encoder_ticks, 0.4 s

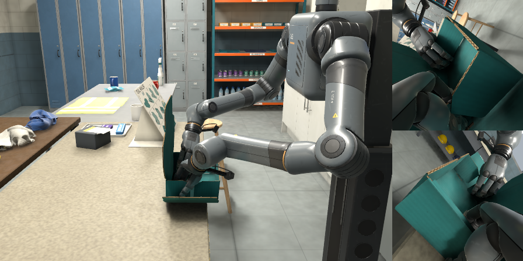R joints 10 42 -39 107 62 -50 -61, 478 -114 801, 28 4 -96, 0 100 4, 39, tips 17 21 123, 26 76 124, 6 75 124, -15 72 121. L joints 5 43 -43 112 43 -37 -50, 481 102 809, 45 -1 -89, -10 99 -6, 0, tips 17 -37 123, 24 -51 124, 6 -52 123, -13 -49 120. Torso joints 733. Base. Camera 409 1140 1325, 3 -96 -29, -100 -3 0
2161,2527,1605,3266,2754,1475,1350,39,17,21,123,26,76,124,6,75,124,-15,72,121,2101,2537,1559,3321,2535,1625,1476,0,17,-37,123,24,-51,124,6,-52,123,-13,-49,120,733,0,0,2048

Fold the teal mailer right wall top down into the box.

2160,2531,1600,3262,2730,1478,1356,20,18,28,122,26,69,124,6,71,124,-15,69,121,2105,2534,1556,3313,2542,1625,1472,0,20,-52,118,23,-36,117,6,-50,123,-13,-46,120,733,0,0,2048
